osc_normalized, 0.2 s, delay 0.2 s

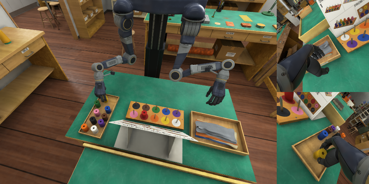R 405 -303 52, 0 0 -100, 94 34 0, 31, tips 15 23 125, 24 68 125, 6 69 125, -10 40 61, -21 40 55. L 327 424 152, 0 -12 -99, -100 0 0, 47, tips 15 -16 124, 21 -78 125, 4 -78 125, -13 -78 122, -28 -80 109. Base. Camera 924 78 836, -62 -14 -77, -22 98 0

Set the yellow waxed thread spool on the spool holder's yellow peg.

[0.002, 0.006, 0.059, 0.000, 0.000, 0.000, 0.67, 0.000, 0.000, 0.000, 0.000, 0.000, 0.000, 0.000, 0.000, 0.000, 0.000, 0.000, 0.000, 0.000, 0.000, 0.000, 0.000, 0.000, 0.000, 0.000, 0.000, 0.000, 0.04, 0.000, 0.000, 0.000, 0.000, 0.000, 0.000, 0.000, 0.000, 0.000, 0.000, 0.000, 0.000, 0.000, 0.000, 0.000, 0.000, 0.000, 0.000]
